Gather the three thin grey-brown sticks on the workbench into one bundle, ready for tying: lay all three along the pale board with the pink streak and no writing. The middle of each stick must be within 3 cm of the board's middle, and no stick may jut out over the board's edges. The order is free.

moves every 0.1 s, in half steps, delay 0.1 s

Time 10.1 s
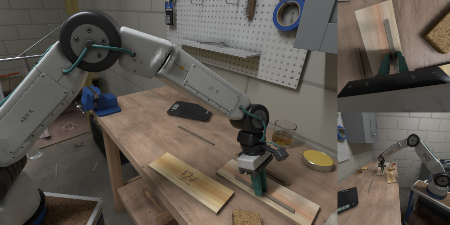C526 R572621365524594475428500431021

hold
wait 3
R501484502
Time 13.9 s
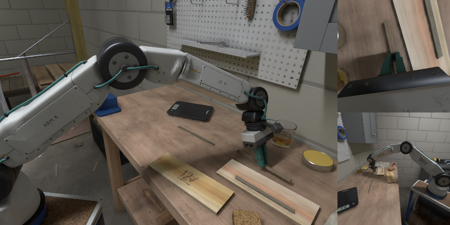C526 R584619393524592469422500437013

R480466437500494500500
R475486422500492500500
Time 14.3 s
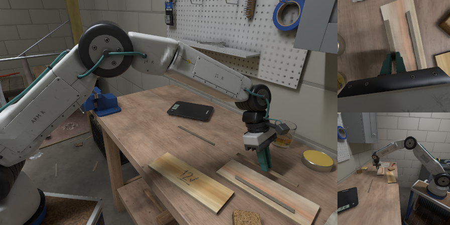C526 R580613378527592471426500433013

R487526456
R491532475500498500500
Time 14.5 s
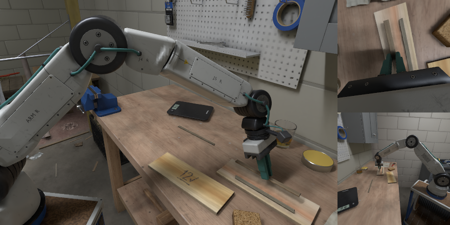C526 R578615372527592472427500432013

R496532489
R499522496
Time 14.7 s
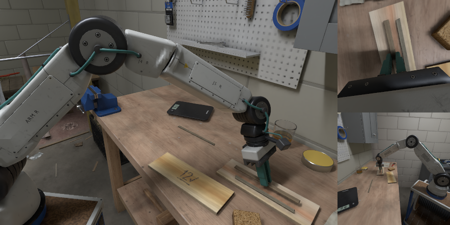C526 R577619370527592472427500431013

hold
hold
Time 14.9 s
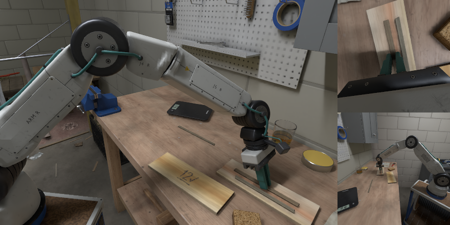C526 R577621370527592472428500431013

hold
R500500500500500500510
R500500500500500500506
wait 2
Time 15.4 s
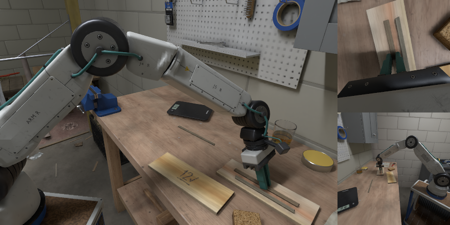C526 R577621370527592472427500431013

hold
hold
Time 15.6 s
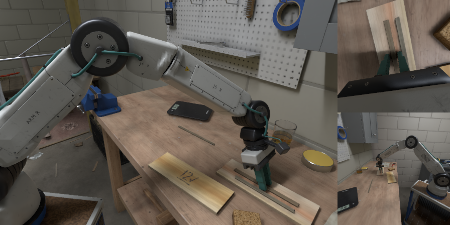C526 R577621370527592472427500431023

hold
hold
R497480503
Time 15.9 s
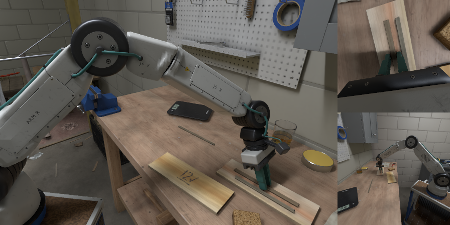C526 R577621370527592472427500431019

R491460512500500500520
R479454537
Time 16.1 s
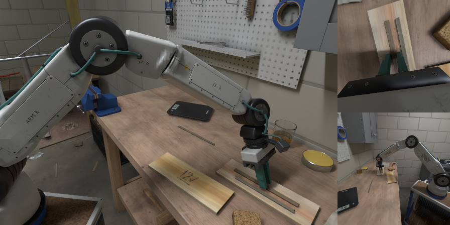C526 R576618370527592472427500431019

R464462561
R454470580
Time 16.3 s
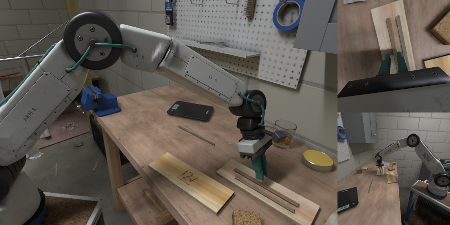C526 R573613376527592472427500431027

R446480589
R444490596
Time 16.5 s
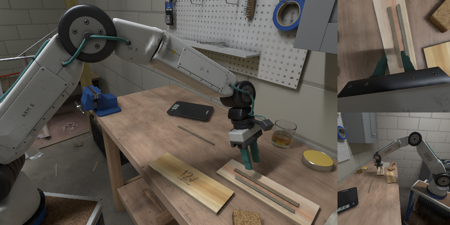C526 R568611385527592472428500431039

R444496594
R444498594
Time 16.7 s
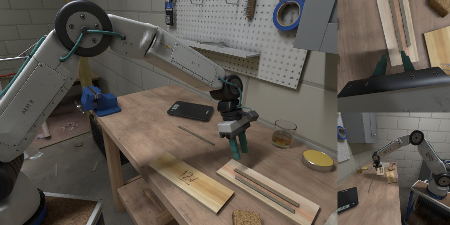C526 R562610395527592472427500431039

R444498596
R444500596
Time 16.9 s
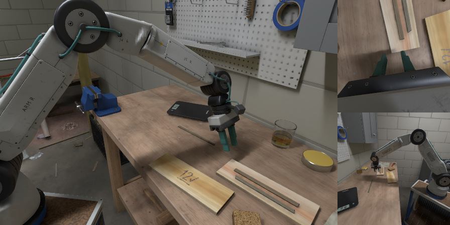C526 R556609406527592472427500431039

R446500593
R446504593
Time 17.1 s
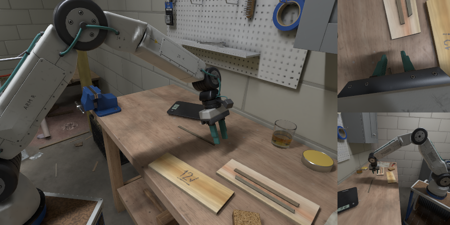C526 R550609416527592471427500431039

R446508593
R447514591
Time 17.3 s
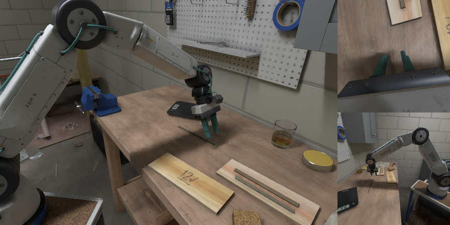C526 R544610427527592471427500431039

R451522583
R461532569
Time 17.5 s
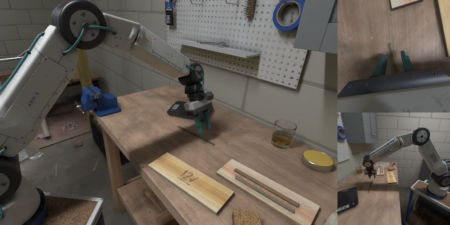C526 R538612437527592471427500431039

R471536550
R483536529
